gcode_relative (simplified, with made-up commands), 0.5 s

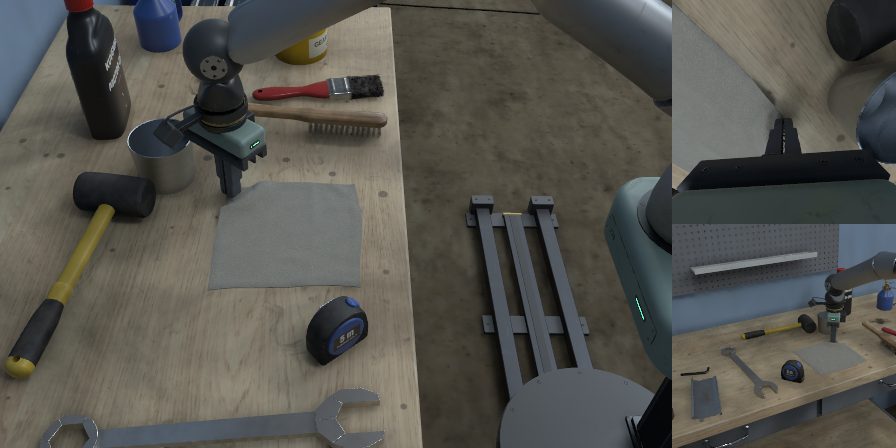R 699 -58 918, 2 -1 -100, 80 -61 2, 2. Camera 533 699 1600, 1 -71 -71, -100 -2 0

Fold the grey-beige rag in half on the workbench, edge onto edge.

G91 G1 X-37.7 Y4.2 Z48.6 A-3.1 B-4.2 C23.6 S4.9
